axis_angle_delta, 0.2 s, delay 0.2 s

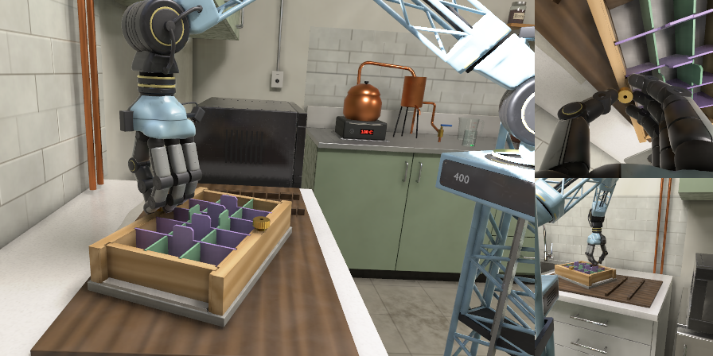R 751 -201 110, -1 -1 -100, -44 90 -1, 23, tips 0 -22 176, 30 15 176, 0 24 179, -30 15 176. Camera 865 462 331, -42 -87 -26, -90 42 6

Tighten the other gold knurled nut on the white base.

position: -0.1 0.1 0.0; rotation: -0.01 -0.01 -1.00 44.7; gripper: 0.8; thumb: 0.0 1.0 -0.3; index: 0.0 0.1 0.0; middle: 0.0 -1.1 -0.3; ring: 0.0 0.0 0.0
